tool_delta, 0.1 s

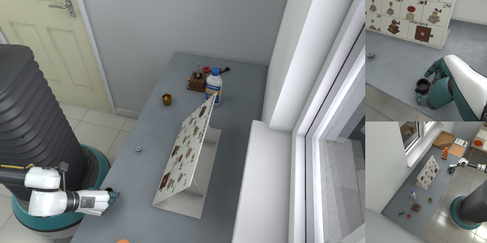R -274 852 424, 10 82 56, 98 0 -17, 28, tips 15 17 125, 15 76 125, 6 44 74, -10 40 66, -22 39 59. Base. Camera 873, -1 75 66, 100 2 0

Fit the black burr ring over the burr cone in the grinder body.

R500501500500500500483t500512500i500488500m500500499l501500500 B500500500
